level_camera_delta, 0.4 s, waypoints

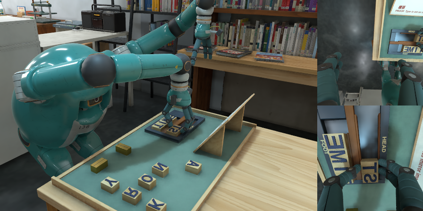R 76 463 902, 0 100 0, 84 0 -54, 38, tips 0 -29 145, 12 26 147, -12 26 147. L 185 269 1158, 0 100 0, -55 0 -83, 126, tips 0 75 145, 12 -74 147, -12 -74 147. Base. Camera 1242, 1 39 92, 100 -1 0

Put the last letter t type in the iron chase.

R500477500500500500519t500492500i500510500m500511500 L500500500 B500500500
